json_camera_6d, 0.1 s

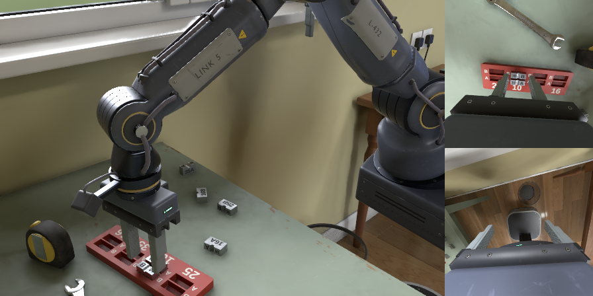R 272 -311 1111, 1 90 45, 84 -25 48, 110. L -115 162 637, 1 89 45, -80 -26 54, 43. Camera 474, -1 -89 -45
{"right": {"position": [0.272, -0.311, 1.111], "rotation": [-0.540, -0.370, 0.756, 0.842, -0.248, 0.480], "gripper": 0.110}, "left": {"position": [-0.115, 0.162, 0.637], "rotation": [-0.603, 0.364, -0.710, -0.798, -0.260, 0.544], "gripper": 0.043}}

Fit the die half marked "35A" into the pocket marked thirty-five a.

{"right": {"position": [0.272, -0.311, 1.111], "rotation": [-0.540, -0.371, 0.756, 0.842, -0.247, 0.480], "gripper": 0.110}, "left": {"position": [-0.112, 0.131, 0.654], "rotation": [-0.494, 0.396, -0.774, -0.869, -0.211, 0.447], "gripper": 0.043}}
